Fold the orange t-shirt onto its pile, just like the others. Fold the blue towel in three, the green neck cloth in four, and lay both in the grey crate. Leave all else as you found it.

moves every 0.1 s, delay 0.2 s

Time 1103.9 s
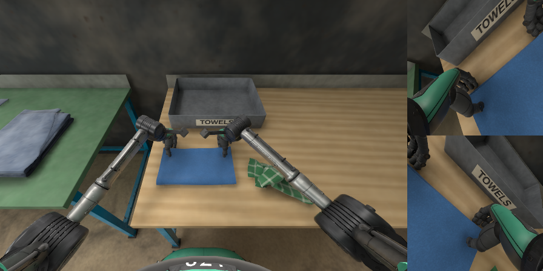C548 R521637354502599483487517598040t515519624i521574625m504575625r488576621l473577609e575592272 L466638355498599483486483402041t515482624i521426625m504425625r487425621l472422609e423596265 E500545

R501503499496499500500 L500502498496500502500t500494500
R500503499495499499500t500505500m500496500r500496500l500494500 L500503498495501501500t500494500i500506500m500505500r500505500l500505500
R500503498494500499500t500505500i500496500m500496500r500496500l500495500 L500503499495501501500t500495500i500505500m500505500r500505500l500505500
R500503497494500499500t500505500m500496501r500496500l500495500 L499502498494500501500t500495500i500505500m500505500r500505500l500505500
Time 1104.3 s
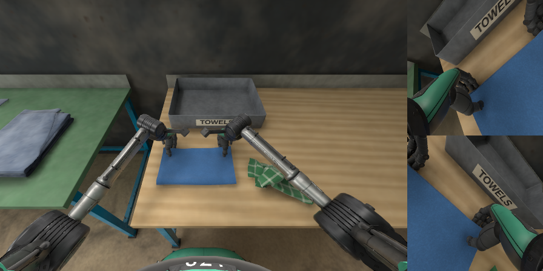C548 R521637354502598481486520597034t515522624i521572625m504571625r488572621l473572609e575591272 L466638354497598480487480403033t515478625i521430625m504429625r487429621l472427609e424596266 E500545

R501503497495500499500t500505500i500496501m500496501r500496500l500495500 L500502497494500501500t500494500i500505500m500505500r500505500l500505500
R501502498495500498500t500505500i500497501m500495500r500496500l500495500 L500502498495500501500t500494500i500505500m500505500r500505500l500505500
R501503498494500498500t500506499i500496500m500494499r500496500l500496500 L500502498495500501500t500494500i500505500m500505500r500505500l500505500
R500503497494500499500t500506500i500494500m500494500r500496500l500496500 L500502498495500501500t500493499i500505500m500506500r500505500l500505500
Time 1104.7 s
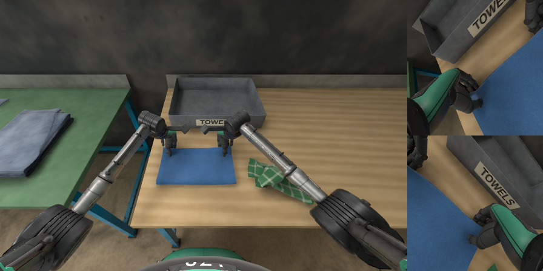C548 R521637353503596473487527595024t515527625i521567626m504565626r488567621l472565609e573590275 L466638353496596473486472405021t515473625i521437625m504436626r487436622l472434609e425594269 E500545

R500502497495500499500t500505500i500495500m500495500r500496500l500496500 L500502498495500501500t500492499i500505500m500506499r500505500l500505500
R501502498496500499500t500505500i500495500m500495500r500496500l500496500 L500502498496500501500t500492499i500505500m500507499r500505500l500505500
Rt500506500i500494500m500494500r500496500l500496500 Li500506500m500506500r500505500l500505500
Rt500507500i500494500m500494500r500496500l500496500 L500502499499500500500t500498500i500506500m500506500r500505500l501505500
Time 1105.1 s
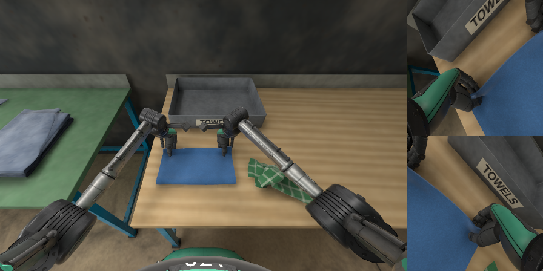C548 R521637352504594467487533593014t515531625i521562626m504560626r488562621l472560609e572589276 L466638352495594467487467407012t515469625i521442626m504441626r487442622l472440609e426594270 E500545

Rt500508499i500494499m500494499r500496500l500495500 Lt500499499i500507499m500506499r500505500l501505500
Rt500505499i500492499m500493499r500496500l500495500 L499502499i500508498m500507499r500506500l500505500
Rm500492498r500496500l500495500 Li500508498m500507499r500506500l500505500
R501502499i500492499m500492499r500496500l501495500 Lt501489497i499505498m500503498l500504500
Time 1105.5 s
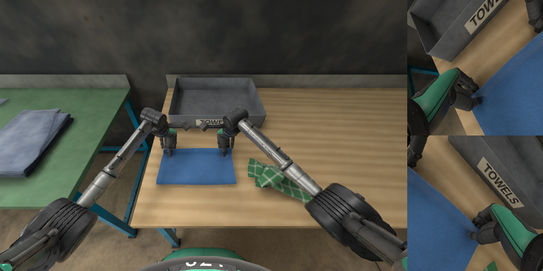C548 R521637352504594466487534593008t515533626i521557626m504556627r488557621l472554609e571589277 L466638352495594466487466407008t515470625i521447626m504447626r487448622l473446609e427593271 E500545

Ri500492498r500496500 Lt502474492i498512495m501505496
Rt501515496m501495497r500493500 Lt504461484i498518491m501509494
Rt503530489i498487494m501492495 Lt505457480i498520490m501511494
Rt505542481i497480491m502488493
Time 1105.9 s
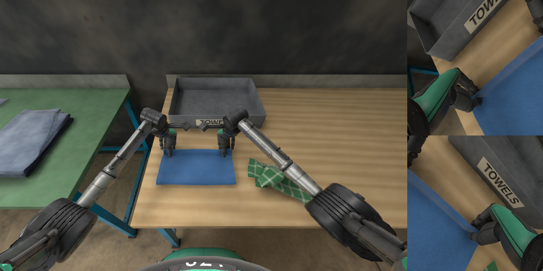C548 R521637352504594466487534593005t515531626i522552626m503551627r488551622l473549609e571589277 L466639352495594466487465407004t515469625i520450625m504449625r487453622l472451609e427593271 E500545

Rt506544478i498478489m502486493 Li498522489
Ri498478489 Lt505459480i498523489m502512494
hold
Ri497477489
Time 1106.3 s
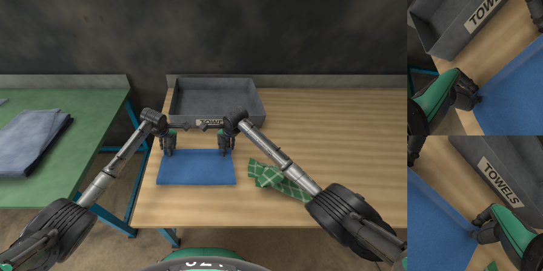C548 R521637352504594466487534593001t515535625i522552626m503552627r488548622l473549609e571589277 L466639352495594466487465407003t515467625i521449626m504449626r487452622l472451609e427593271 E500545

Rt505543478
R500499499i497476489m504486493 L500499499
R500493498 L499493498501500500500
R501487496501500500500i497476488m503485492 L499486497
R501481495502500500500 L499480496502500500500
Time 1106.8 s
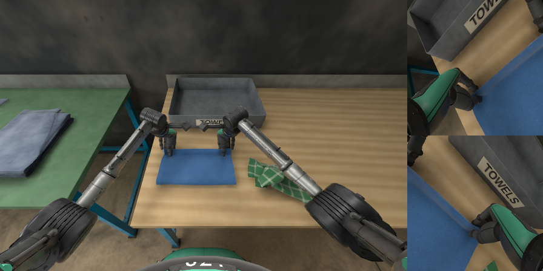C548 R521637352504594466487534593001t515536626i522552626m502552627r488547622l473549609e571589277 L466638352495594466487465407003t516467625i521449626m509449626r487453622l472451609e427593271 E500545

R501478495502500500500m501484491 L500477495502501499500
R501475495503500500500 L500476495503501499500
R501473495505500501500 L499474495505500499500
R501472494507500501500 L499472495507500499500
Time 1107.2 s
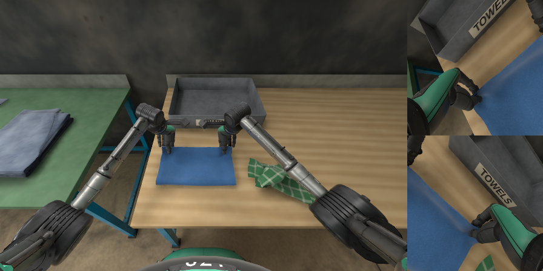C548 R521630350504595468487532594001t516536626i521552626m505552627r488547622l473549609e573589276 L466631350495595469486468406003t516467625i521449626m509449626r487453622l472451609e424593270 E500545

R502471494509500501500 L500470493509500499500
R502470493510500502500m503484492 L501469493510500499500
R502468494511500502500 L502469494510500499500t504460480
R503468495511500501500 L502469495511500498500
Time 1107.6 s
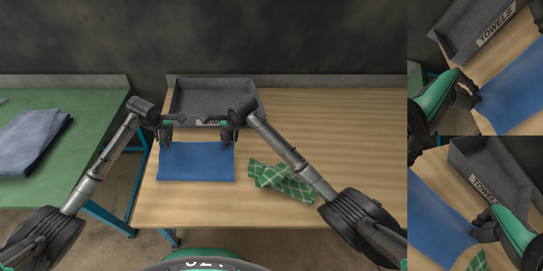C548 R522618348503598479487522597000t515537626i521553626m502552627r488547622l473549609e578589273 L466619348497598479486479403003t516466625i521449626m509449626r487453622l472451609e421594267 E500545

R503470497510500501500 L502469496511500498500
R504471499510500502500 L503471498511500499500
R505472502511500502500 L505472501511500499500
R507473504511500501500i497475488 L507473504511500498500
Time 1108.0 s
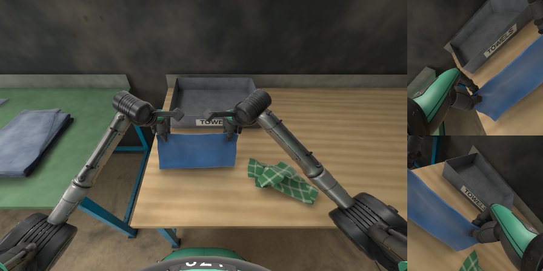C548 R523603346501600497486503599001t516537625i521553626m503552628r488547622l473549609e584589271 L467604347500600498486498401002t516466625i521449626m509449626r487453622l472451609e418594264 E500545

R509475507511500501500 L508474507511500498500
R510476509511500502500 L509476509510500499500
R510479510510500502500 L510479510509500499500m496513493
R510481511509500501500 L510480511509500498500
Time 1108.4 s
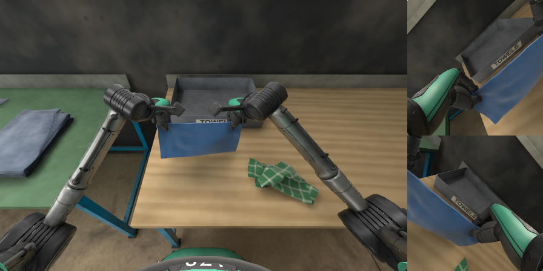C548 R526591349499599514487486598001t516537625i522553627m503553628r488547622l473549609e588587269 L470592349502599514486515402002t516466625i521449626m509448626r487453622l472451609e418594265 E500545

R510483511508500501500e510494500 L509482510509500499500t504460480
R509485510507500501500e509494499 L508485510507500499500i498524488m500514493
R507488508505500501500 L507489508505500499500
L503494504m502514493
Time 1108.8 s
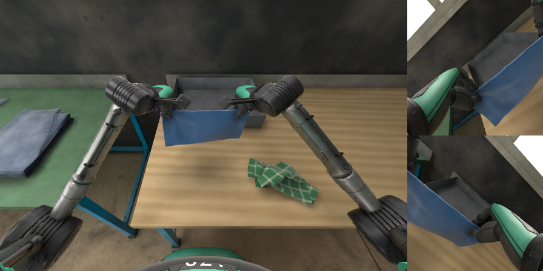C548 R530583354497596527487473595000t516538625i522553627m503553629r488547622l473549609e591585269 L474584354504596527486527405002t516465625i521448626m504448627r487453622l472451609e421593268 E500545

R501499501501500500500 L500499500501500500500t505460480i497526487
Lm503514493
hold
R500499499 L500500500m501515492
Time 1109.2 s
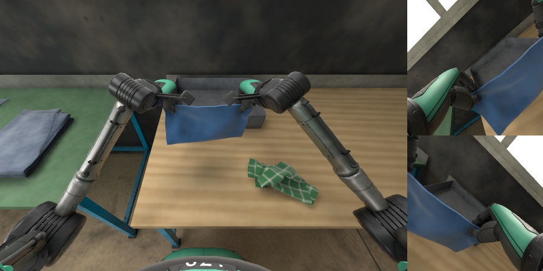C548 R532581356496595530487470594000t516538625i522553627m503553629r488547622l473549609e592585269 L476582356504595530486531406001t517464625i522447627m505448627r487453622l472451609e421593269 E500545

L500499500
R500499500e500504503 Le499503504
R500499500e499507506 Le500507507
R500499500e499510508 Le501510509
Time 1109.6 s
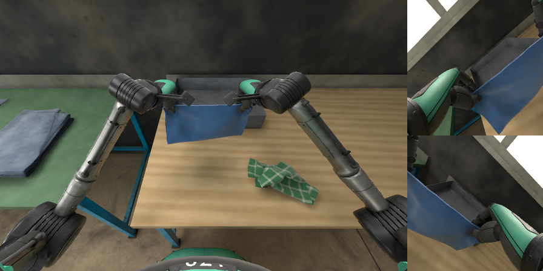C548 R532581356496595530487470594000t516538625i522553627m503553629r488547622l473549609e592585269 L475582356504595530486531406001t517464625i522447627m503449627r487453622l472451609e421593269 E500545

Re499510510 Le502510510
R500498500e498512511 L500498500e503512512
Re497514513 Le504513514
Re497514515 Le504514516
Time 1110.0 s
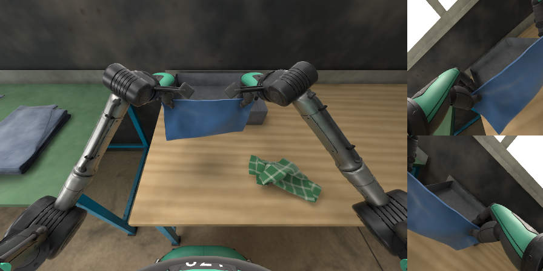C549 R532576354496595530487470594000t516538625i522553627m503553629r488547622l473549609e591583270 L475577355504595530486531406001t517464625i522447627m503449627r487453622l472451609e422591271 E500545

Re497515516 Le504515517
R500498500e497515517 Le505515518
R500498500e496514517 L500498499e505514518
Re496514517 Le505513518
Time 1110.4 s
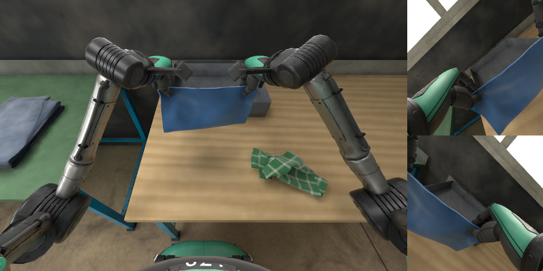C550 R531567351496595530487469594000t516538625i522553627m503553629r488547622l473549609e590581273 L475568352504595530486531406001t517464625i522447627m503449627r487453622l472451609e423588274 E500545

Re496513517 Le505513519
Re496513518 L500499500e505513519
Re495513519 Le506512519
Re495513519 L500500500e506512520
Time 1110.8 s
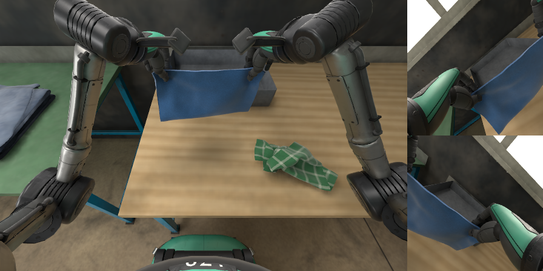C553 R531555347496595530487469594000t516538625i522553627m503553629r488547622l473549609e588577278 L475556347504595530486531406001t517464625i522447627m503449627r487453622l472451609e426584280 E500545

Re495511517 Le505510518
R500500500e496509514 Le505507515
Re497506510 L500499499e503506511
Le502505507
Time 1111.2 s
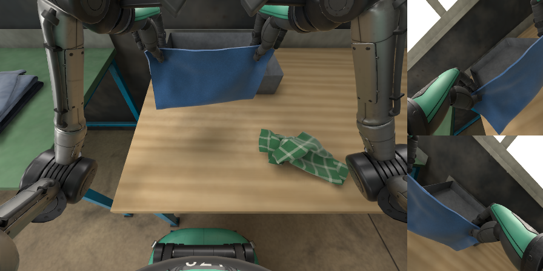C555 R531545342496595530487469594000t516538625i522553627m503553629r488547622l473549609e586571281 L475546343504595530486531406001t517464625i522447627m503449627r487453622l472451609e429578283 E500545

R500500500 L500501500
hold
L500500500
hold
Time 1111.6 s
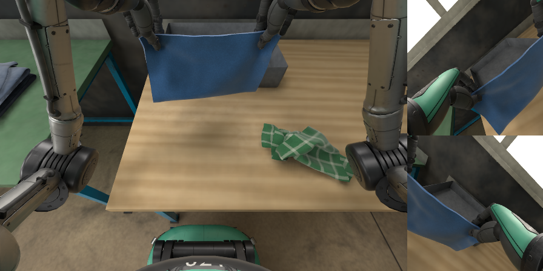C556 R531542341496595530487469594000t516538625i522553627m503553629r488547622l473549609e585569281 L475543341504595530486531406001t517464625i522447627m503449627r487453622l472451609e430576283 E500545

hold
hold
hold
hold
hold
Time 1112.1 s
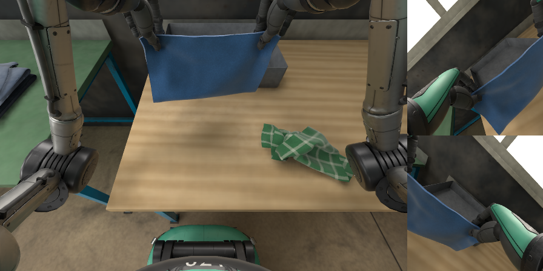C556 R531542341496595530487469594000t516538625i522553627m503553629r488547622l473549609e585569281 L475543341504595530486531406001t517464625i522447627m503449627r487453622l472451609e429576283 E500545

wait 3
R502497506502500501500 L502498506502500499500
R504495513503500501500 L503495513504500499500
R505494517504500501500 L504493517504500499500
R505493519505500501500 L505493519505500499500
R505493521506500501500 L505493521506500499500
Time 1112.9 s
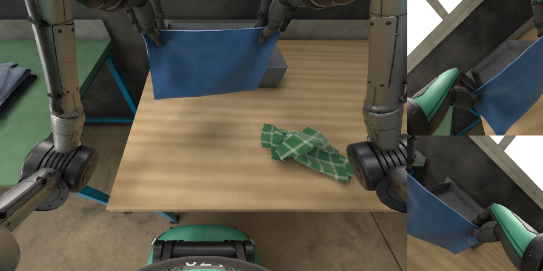C556 R533541345495594533487467593000t516538625i522553627m503553629r488547622l473549609e585569282 L476542345505594534487534407001t517464625i522447627m503449627r487453622l472451609e430575284 E500545

R505493522507500501500 L505493522506500499500
R505494524507500501500 L505493524507500499500
R505495526507500501500 L505495526507500499500
R505496528507500501500 L505497528507500499500
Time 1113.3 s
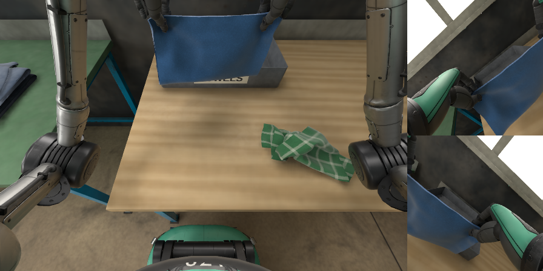C556 R535537356494590542488457590000t516538625i522554627m503553629r488547622l473549609e586568282 L479538357506590542487543410001t517464625i522446627m503449627r487453622l472451609e431573286 E500545

R504498529508500501500 L504498529508500499500
R504500530508500501500 L504499530508500499500
R503501532507500501500 L503500531507500499500
R503501533507500501500 L504500533507500498500e499496505
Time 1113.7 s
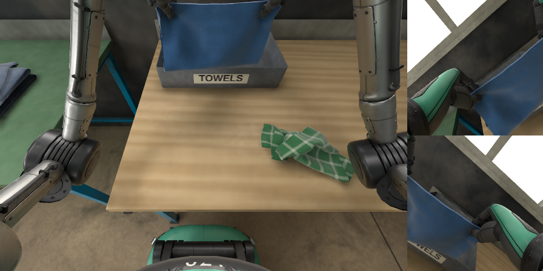C556 R537536368493586550488449585000t516538625i522554627m503553629r488547621l473549609e585568282 L481537368507586550487551415001t517463625i522446627m503448627r487453622l472451609e432572287 E500545

R503502533507500501500 L503501534507500498500e492491507
R503503534507500501500 L502502535507500499500e495491506
R502501535508500501500 L502501535508500499500e502493504
R501502534508500501500 L502502534508500499500
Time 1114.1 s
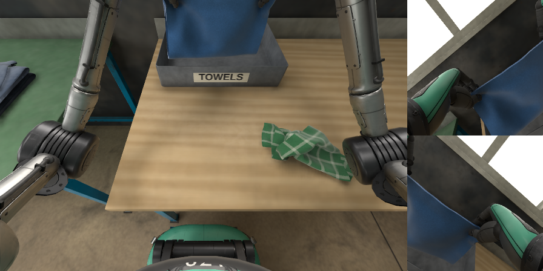C556 R538536382492581558489441580000t516538625i522554627m503554629r488547621l473549609e583568283 L482537382509581558488558420001t517463625i522446627m503448627r487453622l472451609e432569288 E500545

R501502534507500501500 L502502534507500499500e502491506
R500503534507500501500 L501503534507500498500e499487507
R499505534507500501500 L499504534507500498500e501488506
R499506533507500501500 L500506534507500499500e503486507
